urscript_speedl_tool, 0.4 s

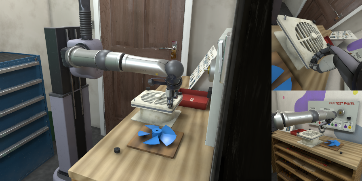R 149 353 841, 0 100 0, 22 0 98, 15, tips 14 26 104, 20 53 105, 5 53 105, -9 36 47. Base. Camera 463, 0 33 94, 100 0 0

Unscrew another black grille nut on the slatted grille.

speedl(in_tool([0.001, 0.001, 0.001, -0.01, 0.00, 0.35]), a=5)
rq_move(207)
set_thumb([0.006, -0.033, 0.010])
set_index([0.002, 0.016, 0.003])
set_middle([0.000, 0.021, 0.007])
set_ring([0.000, 0.000, 0.000])
set_base([0.000, 0.000, 0.000])
